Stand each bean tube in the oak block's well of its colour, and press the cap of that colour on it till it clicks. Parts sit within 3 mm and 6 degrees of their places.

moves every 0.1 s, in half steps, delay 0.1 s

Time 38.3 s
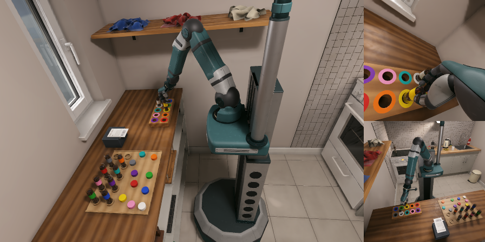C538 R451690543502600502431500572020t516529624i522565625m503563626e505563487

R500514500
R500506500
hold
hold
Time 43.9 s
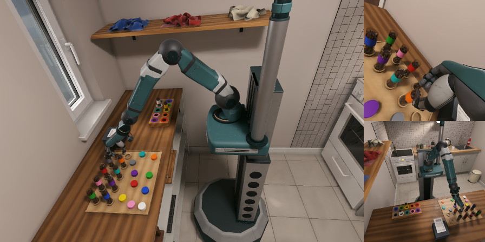C538 R396689425500600500401500486037t515521624i521573625m504573626e481569440

R501520502
R501512502
R500504500
hold
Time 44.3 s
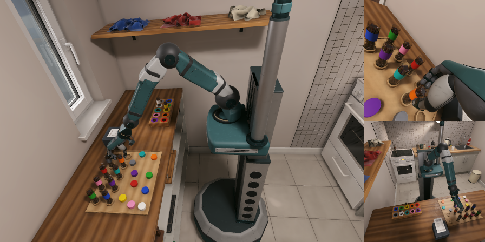C538 R397693425500600500401500486037t515521624i521573625m504573626e479572440

Rt500506500i500496500m500494500
hold
Ri500496500m500494500
Rt500504500i500496500m500494500
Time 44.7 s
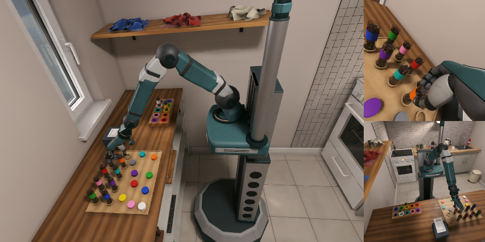C538 R397694425500600500401500486028t515525624i521569625m504568626e479572440

Rt500504500i500496500m500494500
Rt500501500i500496500m500497500
Rt500499500i500496500m500500499
Ri500495500
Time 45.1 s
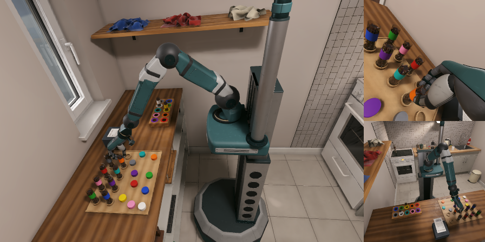C538 R397693425500600500401500486023t515526625i521565625m504564626e479572440

Rt500506499i500499500m500497499
Rt501513497i500497499m500495499
Rt501512497
Rt501511497i500494498m501495498
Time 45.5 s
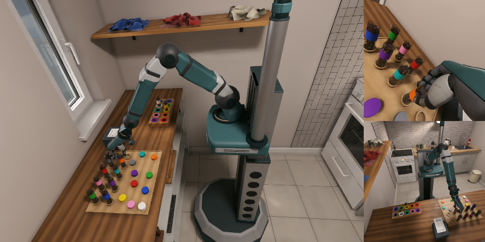C538 R397693425500600500401500486021t516528624i521564626m504564626e479572440

Rt500511497m501494498
hold
hold
R500482500
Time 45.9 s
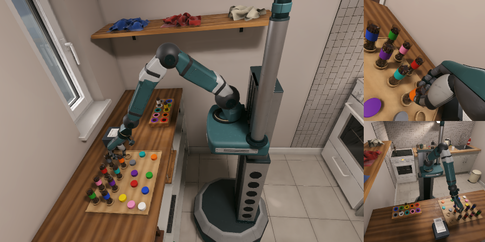C538 R397693425500600500401500486021t516528624i522564625m504563626e479572440

R501462502
R507448512500502500500
R515442526500506500500
R525448552500510500500
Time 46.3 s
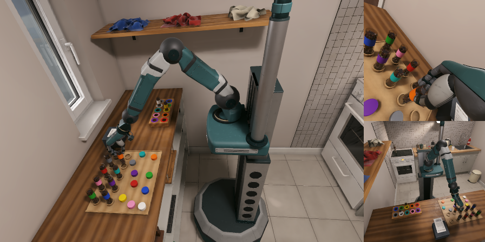C538 R398685427500600500401500488021t516528624i522564625m504563626e483567441

R539460575500514500500
R546476589499518498500t500512497i499494498
R547486595499520498500t501514497i499493498m500493498
R547494597500520500500t501515496i499492497m500493497
